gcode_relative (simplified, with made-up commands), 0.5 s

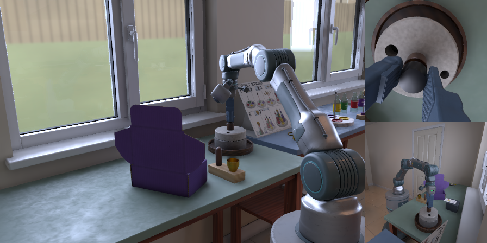R 719 -75 150, 0 0 -100, -86 51 0, 30. Base. Camera -608 656 516, 91 -34 -24, -36 -93 -3

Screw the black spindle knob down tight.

G91 G1 X14.7 Y6.7 Z-0.1 A0.1 B0.4 C-63.1 S24.3
